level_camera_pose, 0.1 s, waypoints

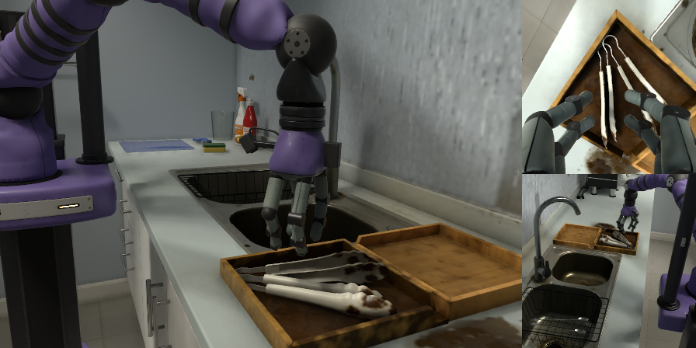R 54 211 532, 0 100 1, 45 -1 89, 40, tips 18 -28 146, 18 28 147, -18 28 147, -18 -28 147. Camera 1132, 1 23 97, 100 -2 0
R514553383500600501545499589040t500500500i500500500m500500500r500500500

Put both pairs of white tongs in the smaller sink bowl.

R514553381500600501545500589040i500499500m500499500
